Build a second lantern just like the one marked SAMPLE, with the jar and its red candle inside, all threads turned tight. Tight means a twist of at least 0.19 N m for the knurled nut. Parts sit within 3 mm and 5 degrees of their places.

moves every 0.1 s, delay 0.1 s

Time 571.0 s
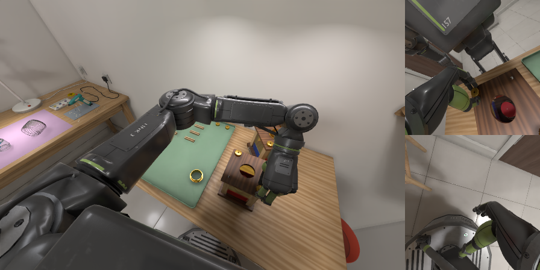C548 R571746184464576554550565443096t515488623i521606624m504606625r487607622l472604602e560619170 L549602285500600500532500595024t516473624i524434625m507434625r490457556l478458551e488557321 E519548

L498500501500470500500i500498500m500497500r500501502l500501502
L498499501500459500500r500501504l500501503e464497513
L498499501500454500500i500499500r500503505l501503504
L499499500500452500500i500499500r500501506l501501505e461488510
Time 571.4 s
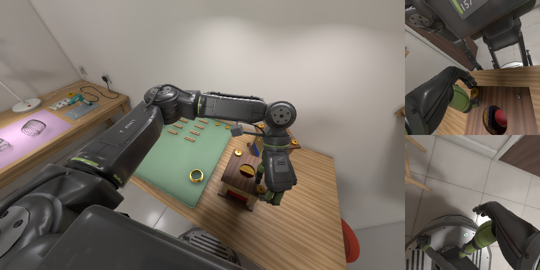C548 R571746184464576554550565443096t515488623i521606624m504606625r487607622l472604602e560619170 L549602285499600501482499598030t516475624i524431625m507430625r490458559l478459553e478556326 E519548

L499499500500453499500
L499499500500456499500r500499504l500500503
L499499499500459499500r500500502e481471500
L499499499500463499500r500500502l500500502
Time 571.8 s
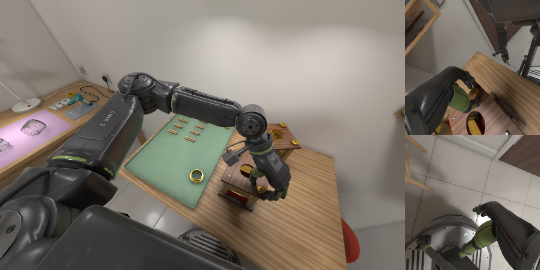C548 R571746184464576554550565443096t515488623i521606624m504606625r487607622l472604602e561619170 L549602285499600500424499565030t516476624i524431625m507430625r490459564l479461558e464550329 E519548

L499499500499466500500r500501501
L499499500499466500500e499493499
L500499500500464500500e504519502
L500499500500461500500e511526502
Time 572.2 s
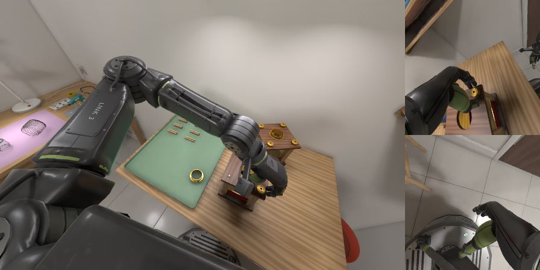C548 R571746184464576554550565443096t515488623i521606624m504606625r487607622l472604602e561619170 L549602285499600500402499518030t516476624i524431625m507430625r490460566l478461559e460540328 E519548

L500500501500457500500
L501499501501454500500
L501499500501452500500
L501499500500453501500t499498500i500503500m500503500e547494487
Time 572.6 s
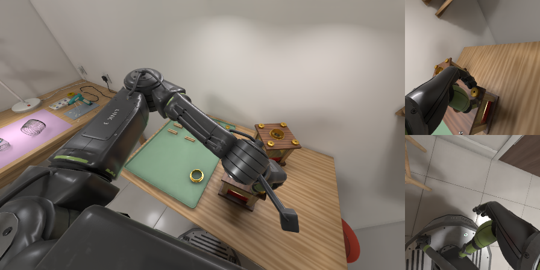C548 R571745184464576554550565443096t515488623i521606624m504606625r487607622l472604602e561619169 L549602285500600500411500455030t516476624i524431625m507430625r490460566l478461559e469547328 E519548

L500499501500463501500t499496500i500505500m500505500e538489487
L499499501501476501500
L498500501501489501500t500496500i500504500m500505500
Lt501499500i500501500m500501500
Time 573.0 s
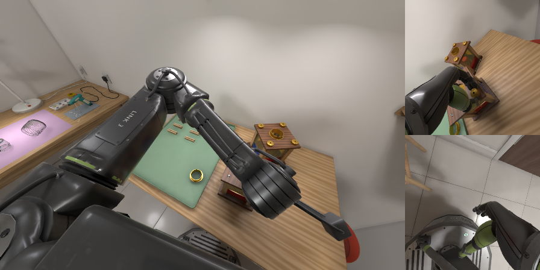C548 R571746185464576554550565443096t515488623i521606624m504606625r487607622l472604602e561619170 L549602285500600500441500419023t515473624i524435625m507435625r490460566l478461559e484544323 E519548

L499500501500499500500t502485496i499507498m499507497r500500499l501500499
L499500501500500500500t503471489i498514495m499513494r500500497l501500497
L499500501500510500500t504466485i497516494m499516492
L499499502500522500500t503470487i497514495m499515493r500500497
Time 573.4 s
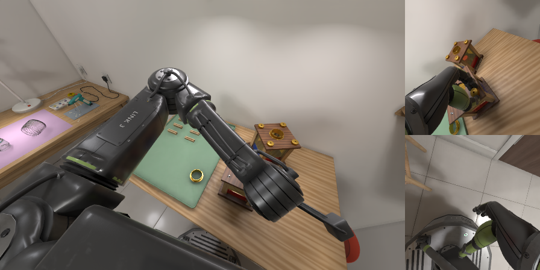C548 R571746185464576554550565443096t515488623i521606624m504606625r487607622l472604602e561619170 L549602285500600500440500420017t516469624i524439624m506437625r490460564l479460558e485545323 E519548

L499499502500534500500t502471488r500500497l500500498
L499499502500543500500t500474490i498512496m500514495l500500498e459500511
L498499502500547500500t499477491i499511496m500512495r500500497l500500498
L498499502499547499500t498480493i499509497m500510496r500500497l500499498e462499506
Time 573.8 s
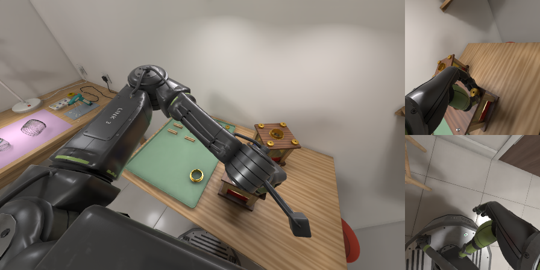C548 R571745185464576554550565443096t515488623i521606624m504606625r487607622l472604602e561619170 L549602285499600500408499462016t517469624i523438625m506437625r490460561l479460555e472544327 E519548

L499500502499543499500t497485495i499507498m500508497l500499498e472490503
L499499502499538499500t497487496i499506498m501507497r500499498l500499498
L499499502499536499500t497488497i499505499m501506498l500499498
L500499502499536499500t498489497
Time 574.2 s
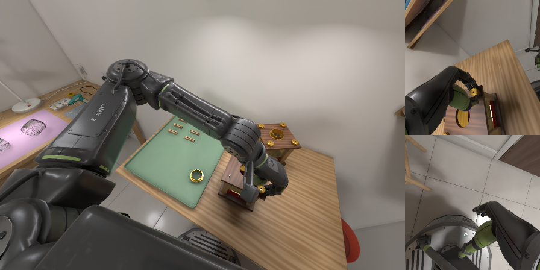C548 R571746184464576554550565443096t515488623i521606624m504606625r487607622l472604602e561619170 L549602285499600500403499522017t515470624i524438625m506436625r491460558l478459552e461542329 E519548

L500499502500536499500t499487496m500508497r499499499e504528502
L500500502500538499500
L500500502499543500500
L500499502499547500500t499488496m499507497r500499499
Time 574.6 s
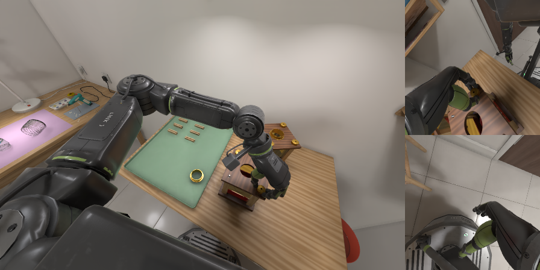C548 R571746184464576554550565443096t515488623i521606624m504606625r487607622l472604602e561619170 L549602285500600501429499571018t515470624i524438625m507436625r490459557l478459551e463551329 E519548

L500499501499549500500
L501500501500549499500
L501499501500548499500t499487496i499507498m500508497r500499499
L500499500500543500500t499492498i499504499m500505499r500499500e539495486
